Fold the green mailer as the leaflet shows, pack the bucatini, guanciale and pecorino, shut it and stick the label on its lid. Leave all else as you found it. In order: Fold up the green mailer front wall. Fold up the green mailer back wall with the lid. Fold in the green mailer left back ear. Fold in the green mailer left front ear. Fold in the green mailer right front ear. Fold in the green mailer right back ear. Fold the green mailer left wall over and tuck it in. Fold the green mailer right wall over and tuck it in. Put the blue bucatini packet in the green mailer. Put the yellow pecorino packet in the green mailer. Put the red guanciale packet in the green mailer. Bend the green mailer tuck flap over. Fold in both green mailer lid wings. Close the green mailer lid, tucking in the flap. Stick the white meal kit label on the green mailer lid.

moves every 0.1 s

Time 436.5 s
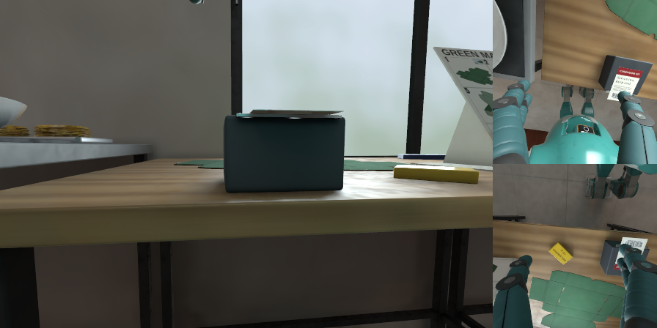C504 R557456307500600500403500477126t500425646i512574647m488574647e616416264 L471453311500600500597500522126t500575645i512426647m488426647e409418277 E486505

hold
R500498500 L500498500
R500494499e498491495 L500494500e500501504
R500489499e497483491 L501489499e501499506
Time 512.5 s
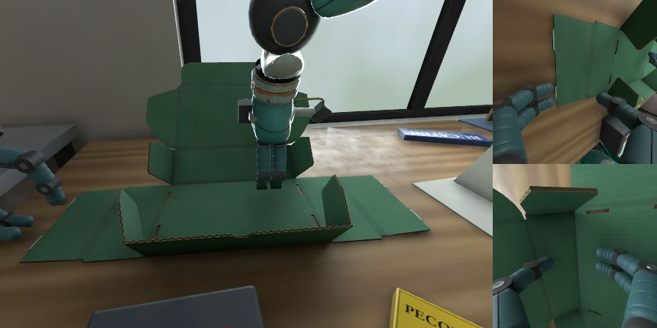C529 R510547342498593536508536407060t500461638i512538639m488538639e573454301 L435547310556583505582444506060t500539638i512462639m488462639e373473243 E493529

hold
hold
hold
R500509504496500500500 L500505501
R500516508491500499500 L500509501
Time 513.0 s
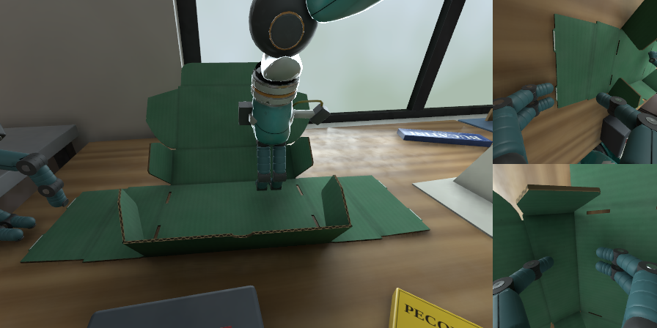C529 R510550343498595531508531405060t500461638i512538639m488538639e573455301 L435548311556583505582444506060t500539638i512462639m488462639e373473243 E493529

R500514508487500499500 L500507501
R499507506485500499500 L500502501
R499503504485500499500 L502500500
R499501503487499499500 L505500500
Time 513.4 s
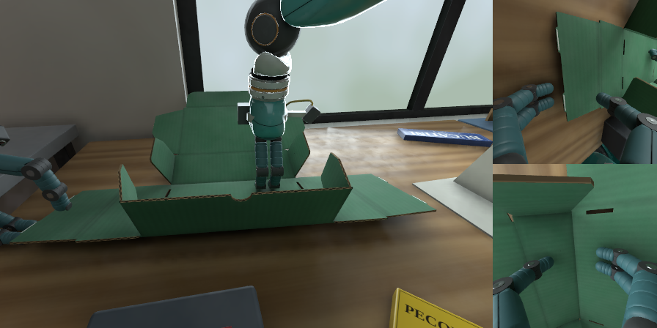C529 R510552345500599510508510401060t500461638i512538639m488538639e568461302 L436549311556583505582444506060t500539638i512462639m488462639e374474244 E493529

R500500502493499499500 L512500501
R500500500498500500500 L517500502
R500500500 L519500502
R500500500501500500500 L517500501
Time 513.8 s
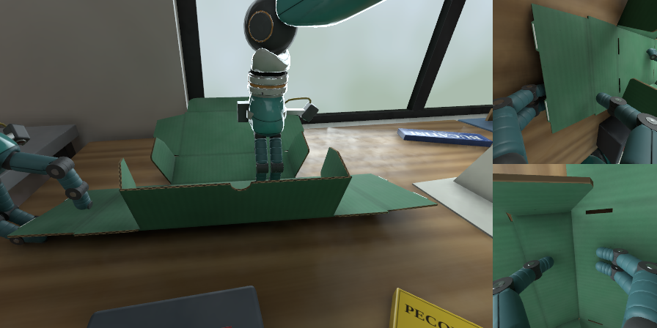C529 R510552345500600506509506401060t500461638i512538639m488538639e566463302 L443549311556583505582444506060t500539638i512462639m488462639e375475246 E493529

R501500495508500500500 L510500501
R502500489515500501500e513480499 L503500500
R502502486518500502500 L500498499
R501504487517500502500 L500496500
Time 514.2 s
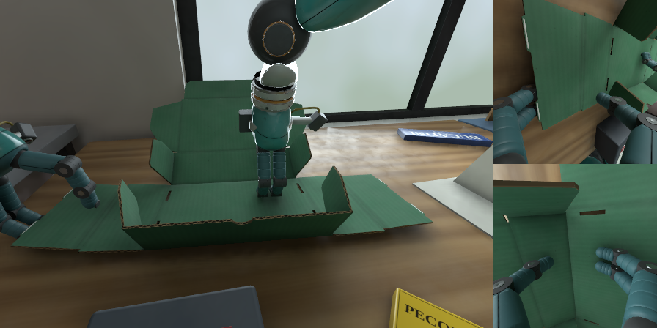C529 R511553341498596528509528404059t500461638i512538639m488538639e571457302 L445549311556583505582444506060t500539638i512462639m488462639e376475247 E493529

R500506491511500501500 L500490503
R500508496505500501500m500501500 L500483506502500501500
R500508498 L504474509509500505500
Ri500504501m500504501 L510467511514500508500e497474499
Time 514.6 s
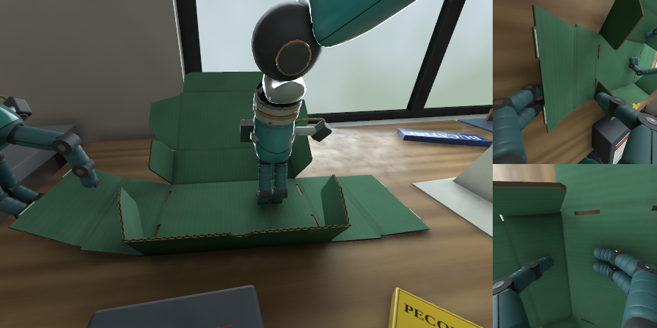C529 R511553339497594535509535407056t500461638i512534637m488534637e572456302 L446540314552585512585447502061t500539638i512461639m488462639e375471247 E493529

Ri500506502m500506502 L515468509511500503500i500501499e499479501
Rm500507502 L518473506505500497500
Ri500508503m500508503 L519476505501501495500
Rm500509503 L521475505500501494500
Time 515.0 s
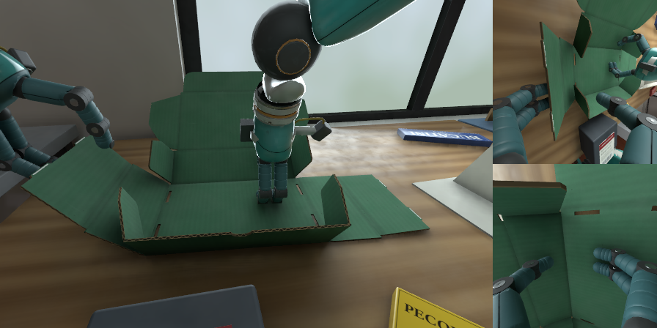C529 R511553339497594534509535407056t500461638i512534637m488534637e572456302 L454528317555582518583445497061t500539638i512461639m488462639e376465248 E493529

Ri500509503m500510503 L531475505500501493500
Ri500510503m500510503 L541477505501502492500i500502500
Ri500510503m500511503 L545483505501502493500i500502500
Ri500511503 L544491504501501494500i500502500
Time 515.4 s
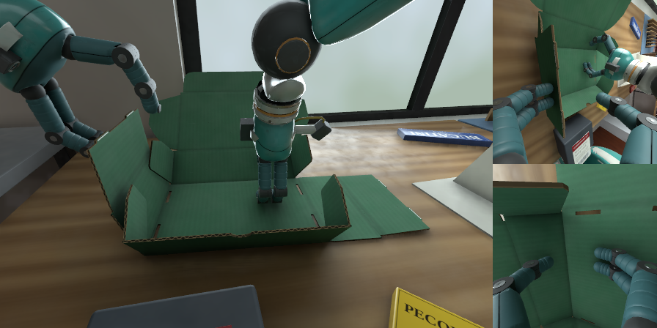C529 R510553340497594535509535407057t500461638i512535638m488535638e572456302 L471519318563575517577436495060t500539638i512462638m488462639e380466255 E493529

Ri500511503m500512502 L537498504500500497500e516501520
Ri500512503 L525503503500500501500
Ri500512503m500513502 L500503501500499503500i500499500
Ri500512503 L476502498500499503500m500501500
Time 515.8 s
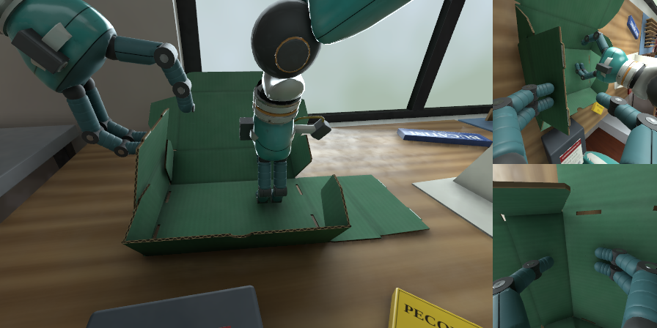C529 R510553340497594535509535407058t500461638i512536638m488536638e571456302 L477520318562577518578438496060t500539638i512463638m488461639e385465261 E493529

Ri500513503m500513502 L465501497500500503500
L467500498500500503500
Ri500513503 L480500499
Ri500513503m500513503
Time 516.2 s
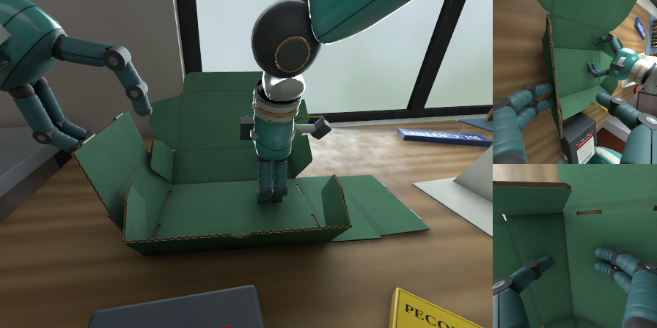C529 R510553340497594535509535407059t500461638i512537638m488537638e572456302 L466520318560578518580440496060t500539638i512461638m488462639e379464254 E493529

Ri500514502m500513502 L499500501
Rm500514502 L500500501i500501500
Ri500514502
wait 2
Ri500514502 L500499501
hold
Ri500515502m500514502
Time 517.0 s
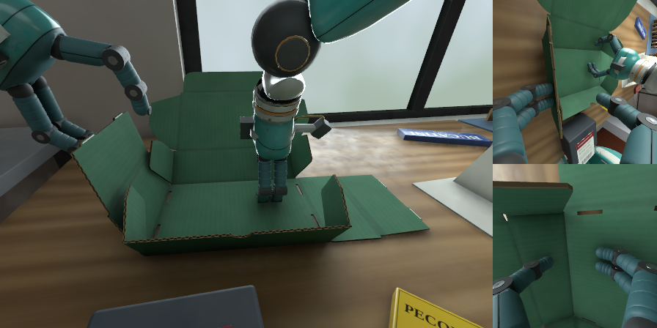C529 R510553340497594535509535407059t500461638i512537638m488538639e572456302 L466520318559578518580440496060t500539638i512462638m488462639e379464254 E493529

Li500501501
hold
R500505497t500505495i500495494m500495494 L492505500t500506508i500497508m500496507
R500499497t500512492i500489493m500489493 L476514498500500501500t500513508i500487509m500488507
R500485499t500511492i500488492m500488492 L465520497t500523506i500472507m500477506
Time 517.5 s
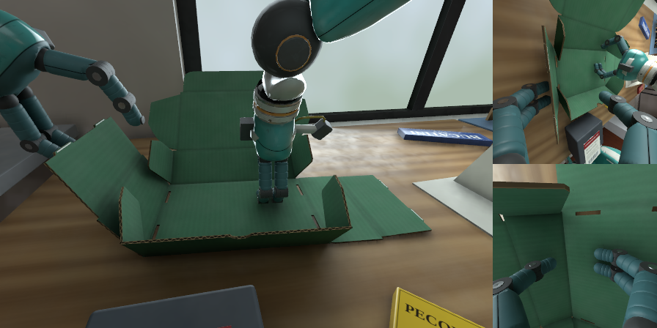C529 R511552339497594534509534406046t500468633i512532633m488532633e572455302 L459523317559579518581441496077t500548645i512453646m488454645e377464251 E493529

R499465501i500491496m500491496 L463520496t500528502i500470502m500472503
R500459500t500503498i500499498m500499498 L464519494497496500500t500521500i500480499
R501459500i500498500m500498500 L467516492491490499500i500490499m500487500
R502466501498506499500t500494506i500497499m500496499e502477495 L469510490485482497500t500505499i500498499
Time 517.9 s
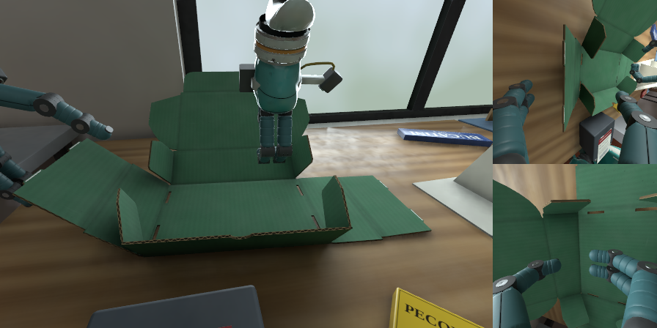C529 R511534339497594535507535407037t500473629i512527631m488527631e576445300 L444530315558580517579440510126t500572645i512428647m488429647e373466243 E493529

R505478502494515500500t500492504i500498500m500498500e496486497 L472505486480475496500t500502500
R509490503491525500500t500502499e494497500 L475503485477471495500
R513498505489532500500e492504502 L478501486476470494500
R516504505487535500500e492510504 L481505486475470494500t500499500
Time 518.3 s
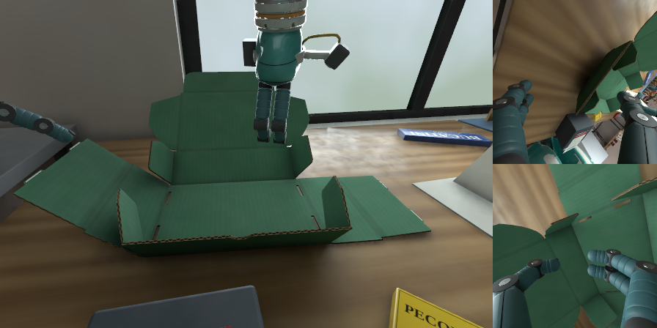C529 R516530341509598520469522407035t500472630i512525631m488525631e573442299 L433532308558580514559447561126t500574645i512428647m488428647e370462236 E493529

R516503506487536500500e493511503 L485506486476470495500
R515504506487537500500e493513503 L490510485476470496500
R516504506487537501500e495514503 L494513486476470496500
R517506505487536501500e497516503 L497516486476470496500
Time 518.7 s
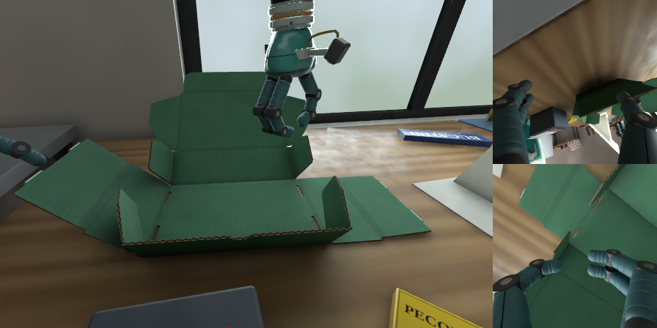C529 R523531342512599494423505436034t500474629i512525631m488525631e571448301 L429537302557581511519474595126t500573645i512428647m488428647e368460232 E493529

R517506506487536500500e497517503 L498515486476470496500
R516509505488533500500e497518503 L498512489481477497500
R513514504490528500500 L499506495491489499500
R508520503494519500500
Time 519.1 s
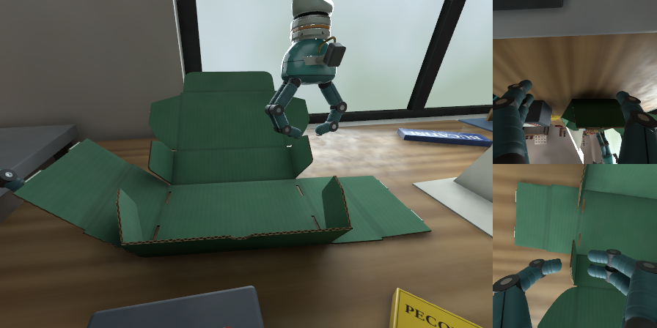C529 R529536344504596474403498478034t500474629i512525631m488525631e570456302 L428540298557582508492496600126t500573645i512428647m488428647e368460231 E493529

R503532501497508500500
R500530500
R500515500
hold
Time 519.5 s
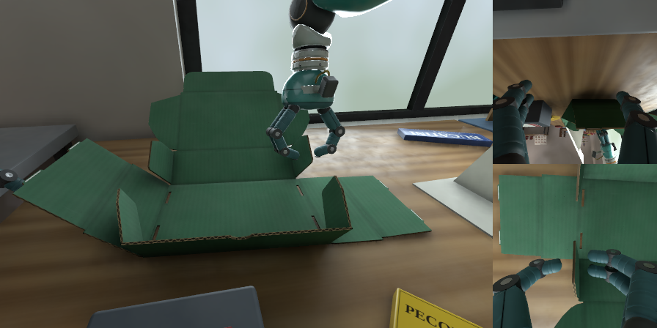C529 R529545344503596472402497481034t500474629i512525631m488525631e568464302 L428540298557582508492496600126t500573645i512428647m488428647e368460231 E493529

R500500500
hold
hold
R501500499500499500500t500503500i500496500m500496500
R501500499500498500500t500504500i500495500m500495500
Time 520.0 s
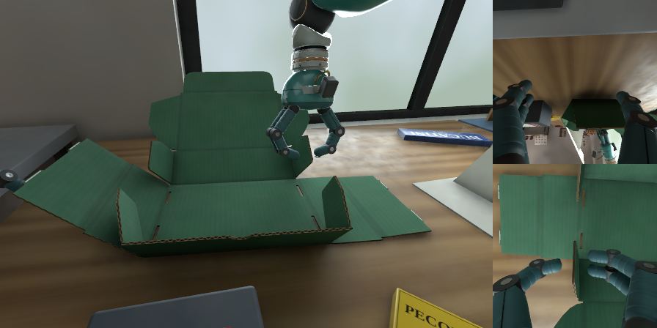C529 R529545344503596472402497481033t500474629i512525631m488525631e568463302 L428540298557582508492496600126t500573645i512428647m488428647e368460232 E493529

R501500500i500495500m500495500
Rt500503500i500495500m500495500
Rt500503500i500495500m500495500
Rt500503500i500495500m500495500
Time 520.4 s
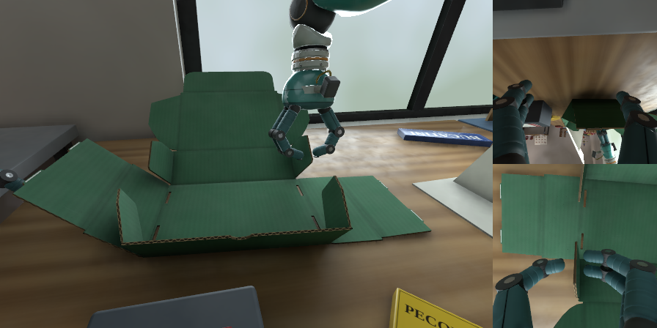C529 R530545344503596472402497479023t500478629i512518631m488518631e568463302 L428540298557582508492496600126t500573645i512428647m488428647e368460232 E493529

Rt500503500i500495500m500495500
Rt500504500i500495500m500495500
Rt500504500i500495500m500495500
Rt500504500i500495500m500495500
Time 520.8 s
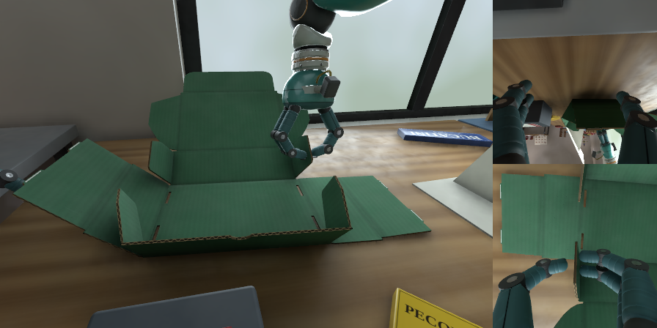C529 R530545344503596472402497479013t500482630i512513631m488513631e568463302 L428540298557582508492496600126t500573645i512428647m488428647e368460232 E493529

Rt500504500i500495500m500495500
Rt500504500i500495500m500495500
R499502498503501500500t500504500i500495500m500495500
R499504497506502500500t500505500i500495500m500495500
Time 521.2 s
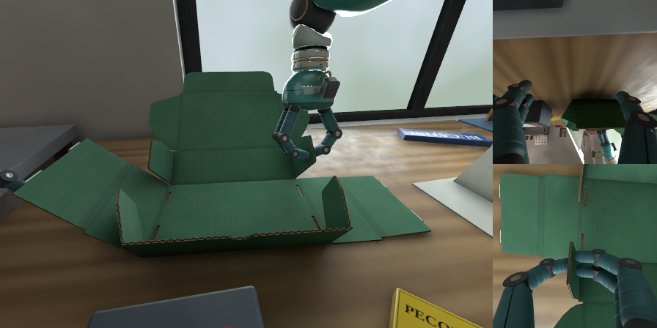C529 R529546343503597474402498480003t500487630i512507631m488507631e570463302 L428540298557582508492496600126t500573645i512428647m488428647e368460232 E493529

R498504493512505500500t500505500e521481497
R496504489519508500500t500501499i500499499m500498499e526472495
R495505487523510501500t500504497i500497498m500496497e524471494
R494507486523511502500t500507494i500495496m500493495e515475494
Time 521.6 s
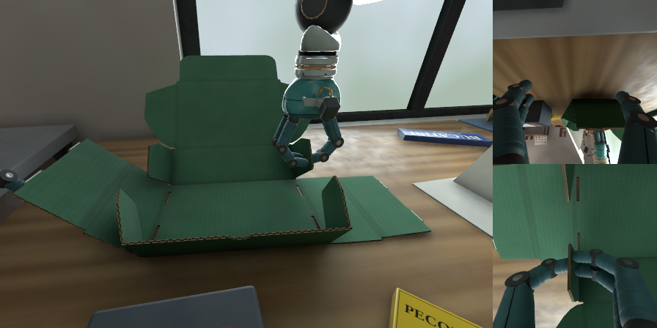C529 R528547341501600501400502490000t500488630i512505630m488506631e579452300 L428540298557582508492496600126t500573645i512428647m488428647e368460232 E493529

R493508486520511503500
R493507488516511504500t500508495i500494497m500492496
R493507490509510504500t500508496
R494505492502509503500m500493497
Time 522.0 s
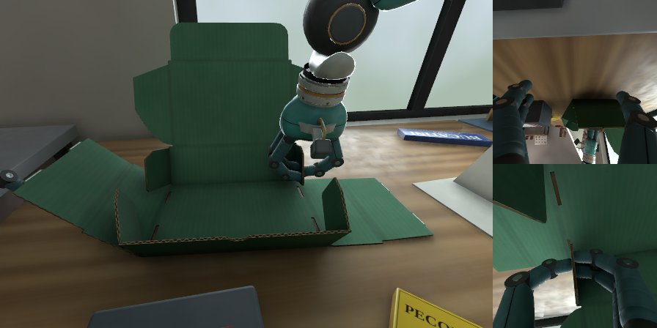C529 R525550336498597525400497506000t500489628i512505630m488505629e580447299 L428540298557582508492496600126t500573645i512428647m488428647e368460232 E493529

R497504496i500493496
hold
hold
L518488504501502500500
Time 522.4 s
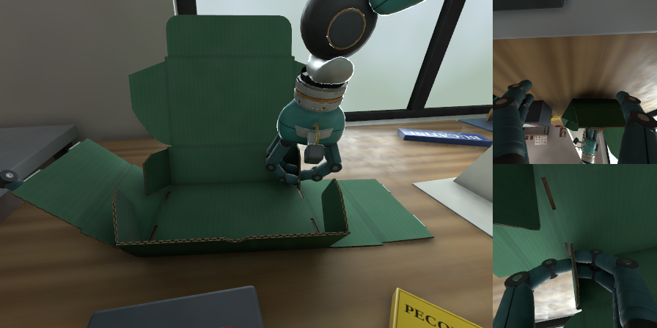C529 R524550335498597525401496510000t500489629i512505631m488505629e580447299 L428540298557582508492496600126t500573645i512428647m488428647e368460232 E493529

L534479506502503500500e505492513
L536489505505502501500
L531505503508500502500
L528505501511499505500
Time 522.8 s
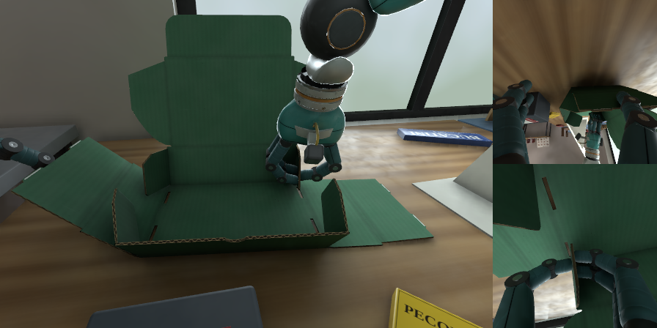C529 R524550335498597525401496510000t500489629i512505631m488505629e580447299 L442537300556582513495488599126t500573645i512428647m488428647e370458237 E493529

L527498501514499509500e505489510
R500501500 L524495502515498511500e507487513
R500501500500500500500i500492494m500494498 L522497502514497510500e508493515
L520499502513496510500e508502517
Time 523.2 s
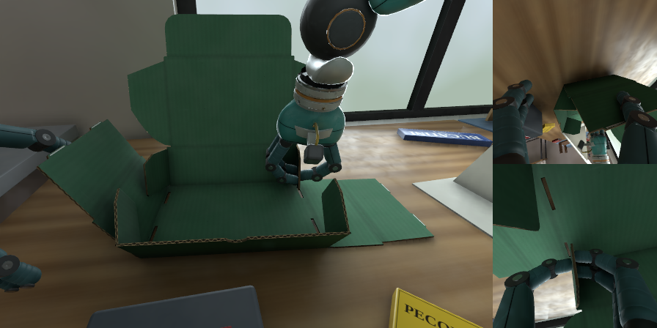C529 R524550335498597525401496510000t500489629i512505631m488505630e580447299 L453536301543584531496467594126t500573645i512428647m488428647e373455242 E493529

R500502500 L521500504509489510500
L524501505505479509500
R500502499 L527501507503473508500
R500502499 L528501507503471507500e544526553
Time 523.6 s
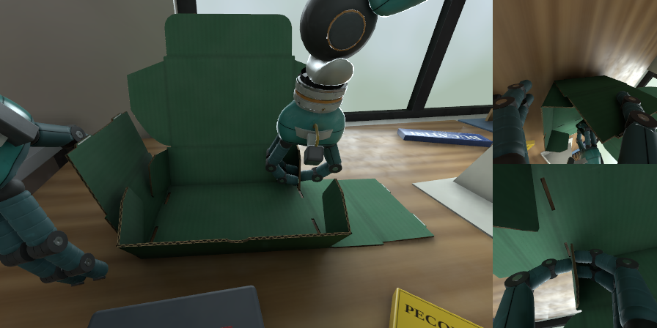C529 R524551335499597525401496510000t500489629i512505631m488505630e580447299 L463536303520586547477457587126t500573645i512428647m488428647e382463257 E493529

R500505497 L528499507500469506500e552520552
R500508495 L526496509495468503500e553513544
R500511494 L523495509493471501500t500500501e547508533
R500514493 L519496508494476501500e539505524
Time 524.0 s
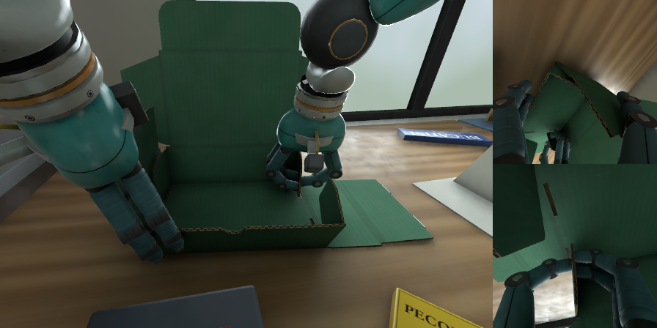C529 R524553333499597525401496510000t500489628i512505631m488505630e580448299 L474535306494589546443459571126t500573645i512428647m488427646e403470276 E493529

R500512495t500507497 L515497508495480501500e533503517
R500510497 L512498508496484502500
L509499505497490502500
hold
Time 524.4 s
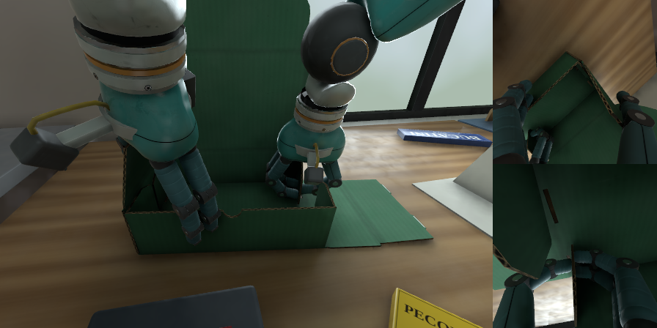C529 R524556332498597526401496510000t500489628i512505630m488504630e579450300 L479534308481591537428461558126t500573646i512428647m488427646e415471282 E493529

R500507498 L500500502500499500500m500502500
Lt500500499
hold
Lm500502501
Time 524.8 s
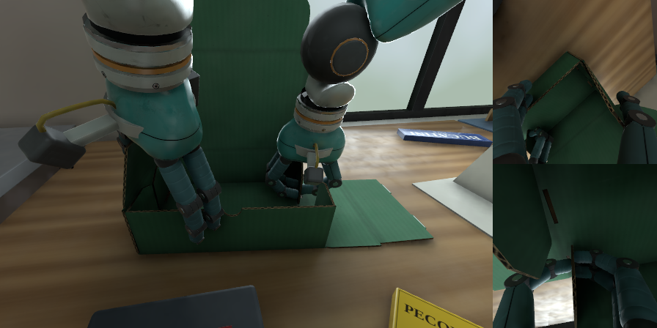C529 R524556332498597525401496510000t500489628i512505629m488504629e579450300 L479534308481591537428462558126t500573645i512428647m488427646e416471282 E493529

L500500501
hold
L502500502499500501500m500503501
L507501505496500502500
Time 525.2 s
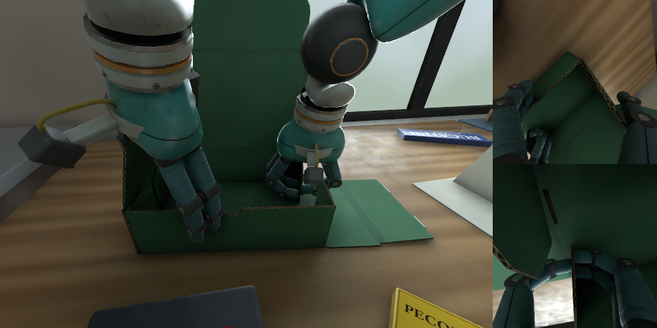C529 R524556332498597525401496510000t500489628i512505629m488504629e579450300 L479534308481591536428461558126t500574645i512428647m488427646e416471282 E493529

L512502506492499503500t500499501
R501506498499500500500 L515502505491497503500m500502501
L516503504491496501500
R500506498 L514504503491496498500
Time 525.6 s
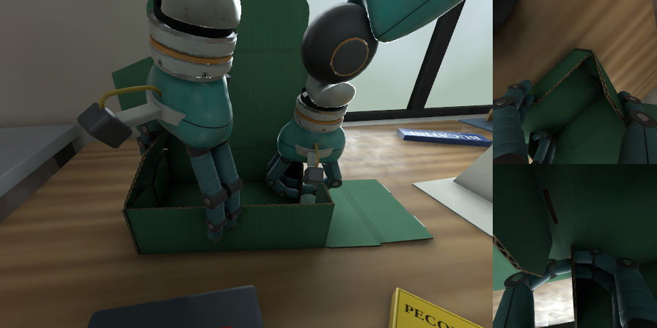C529 R524556332498597525401496511000t500489628i512505629m488504629e579450300 L485535310476594524427466560126t500575645i512428647m488428647e425472285 E493529

L513504503492497496500t500497501m500502501
L512506503493498494500t500495502
L510508503493498492500t500493502
L507508502493499491500t500493503m500501501
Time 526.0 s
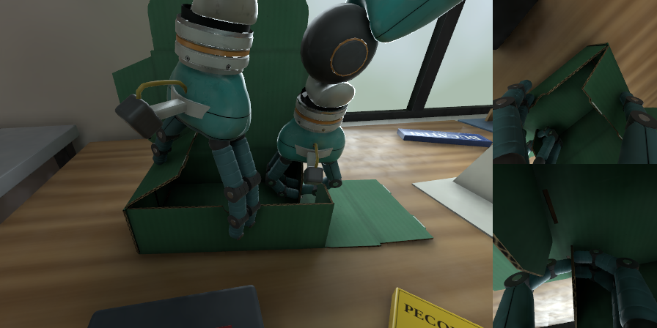C529 R524556332498597525401495511000t500489628i512505629m488504629e579450300 L489537310482597513423478559126t500577644i512428647m488429647e427474285 E493529

L503507500494504492500t500492503
L497505495497513495500t500492503
L494504493498515498500t500492503
L497504496499509499500t500491503m500500499
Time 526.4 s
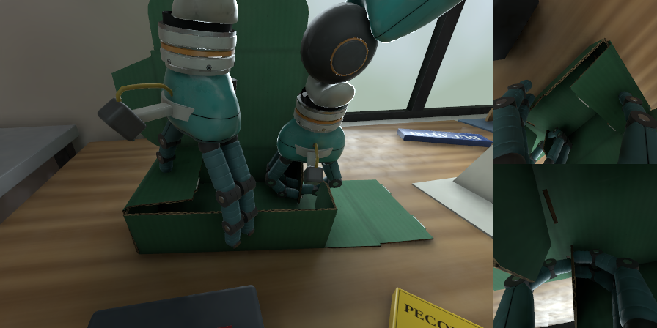C529 R524556332498597525401496511000t500489628i512505629m488504629e579450300 L489538309489599511430485570126t500576644i512428647m488429648e422475284 E493529

Lt500491503m500499499
L501503499498502498500t500491503
L501503499t500491503
Lt500490503
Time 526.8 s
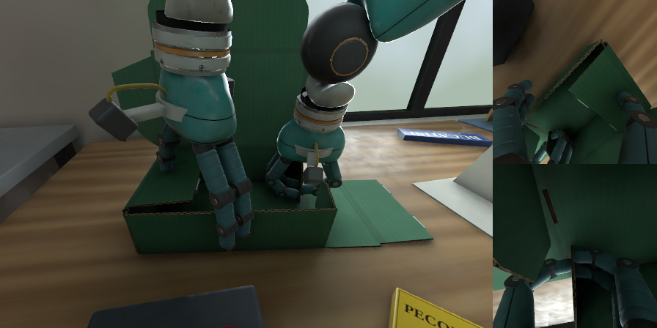C529 R524556332498597525401496511000t500489628i512505629m488504629e579450300 L488538308490599511432485571126t500575645i512428647m488429647e422475284 E493529

L497504497499508499500t500488501i500508500m500507500
L489505493500522500500t500486501i500512500m500511500
L483505490500534501500t500486501i500512500m500511500
L480504491500538500500t500487501i500511499m500510499
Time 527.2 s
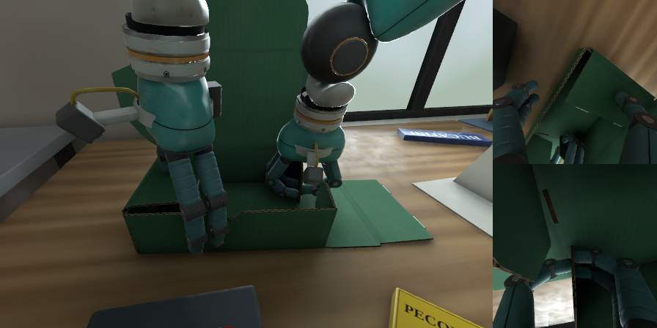C529 R524556332498597525401495511000t500489628i512505629m488504629e579450300 L484538306492598516454482587113t500569644i512439647m488438647e416474282 E493529

L478504494499538500500t500488502i500511500m500511500
L478504497499538500500t500489501i500512500m500511500
L478504500499538500500t500489501i500513498m500512500e470491484
L479504503499537500500t500488501i500512494m500511496e473490484
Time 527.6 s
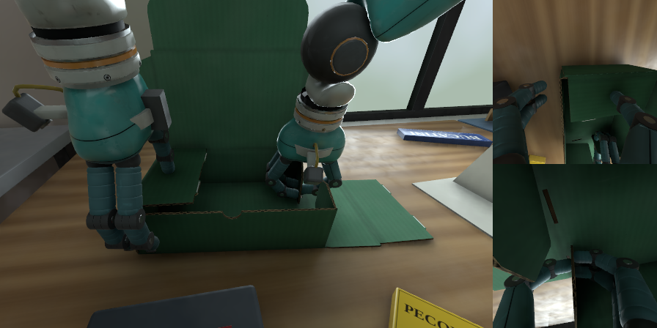C529 R524556332498597525401495511000t500489628i512505629m488504629e579450300 L475538306502598521508479598093t500562645i512452646m488451647e402470275 E493529

L480504506499537500500t500488501i500513489m500511492e476492484
L481504508499538500500t500487501i500513486m500513485
L483505511500538500500t500487500i500511489m500512487
L486505513501537501500t500486496i500509494m500511491
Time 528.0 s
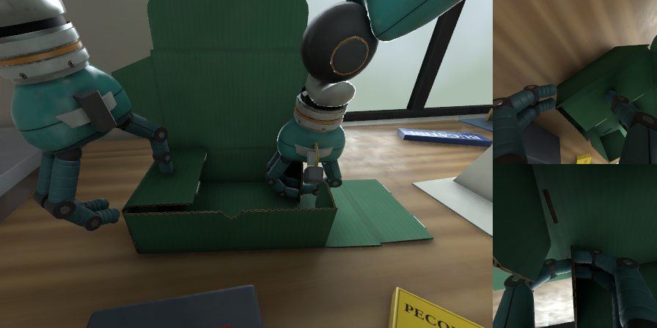C529 R524556332498597525401495511000t500489628i512504629m488504629e579450300 L468538310514597519558477578068t500554645i512469633m488467634e393467269 E493529

L488505514502536502500t500485493i500502498m500503497
L489505514502536501500t500486490i500503499m500503499
L491504515503536501500t500482488i500501500m500502500
L494504516503536500500t500485490
